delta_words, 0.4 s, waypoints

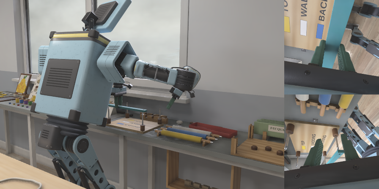R 163 340 1679, -50 86 9, -16 1 -99, 40. L -151 367 1816, 0 100 0, -59 0 -81, 27. Base. Camera 1274, 0 16 99, 100 -1 0

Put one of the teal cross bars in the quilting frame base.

L left 5 down 14 away 4 tipaway 0 close 27 B500500500
